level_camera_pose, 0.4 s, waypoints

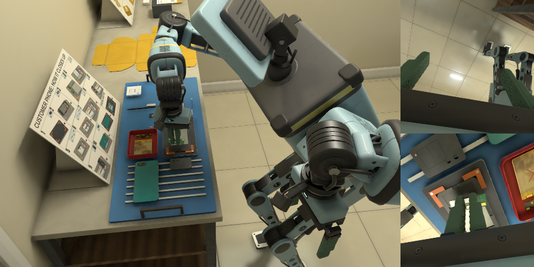R -115 784 824, 0 100 0, -99 0 14, 8. L 186 596 374, 0 100 0, -27 0 96, 110. Base. Camera 1662, -3 68 74, 100 4 0
R471696456500600500401500514008 L546649344500600500473500596110 B500500500

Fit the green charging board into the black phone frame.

R474697453500600500400500492000
